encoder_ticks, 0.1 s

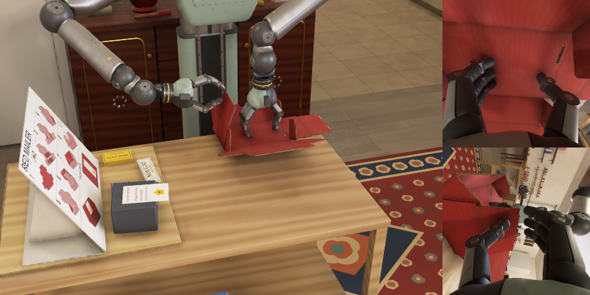R joints 70 67 -110 112 2 40 42, 432 -90 138, 2 99 -15, -21 15 97, 24, tips 0 -21 144, 23 22 146, 0 21 147, -23 21 147. L joints 97 13 -118 99 -62 3 86, 477 37 20, 0 -1 -100, -1 100 -1, 72, tips 0 46 145, 23 -44 147, 0 -44 147, -23 -45 146. Torso joints 691. Base. Camera 2059 -471 934, -84 20 -51, 24 97 -2
2849,2809,800,3319,2072,2507,2521,24,0,-21,144,23,22,146,0,21,147,-23,21,147,3151,2195,705,3174,1342,2080,3025,72,0,46,145,23,-44,147,0,-44,147,-23,-45,146,691,0,0,2048

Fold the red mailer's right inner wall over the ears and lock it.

2868,2799,810,3298,2007,2495,2612,27,0,-23,145,23,22,147,0,22,147,-23,22,146,3141,2186,697,3163,1344,2076,3023,57,0,40,146,23,-42,147,0,-46,147,-23,-47,148,690,0,0,2048
